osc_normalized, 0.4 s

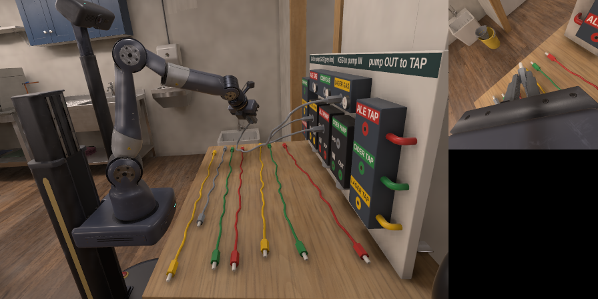R 509 294 147, 34 62 -70, 87 -49 0, 17. Base. Camera 490 -758 404, -10 94 -34, 99 7 -10

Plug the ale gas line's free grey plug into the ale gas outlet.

[0.188, -0.235, 0.304, 0.000, 0.001, -0.439, 1.00, 0.000, 0.000, 0.000]
